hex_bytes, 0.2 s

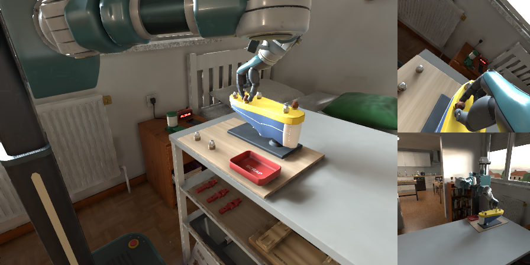R 149 235 716, 0 100 0, -59 0 80, 5, tips 16 33 124, 16 60 125, 6 45 63, -10 42 56, -22 42 51. Base. Camera 397, -2 45 89, 100 4 0

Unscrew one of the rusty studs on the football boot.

7FB80680080C7E12BBFFF800800800800800800800800800800800800800800800800800800
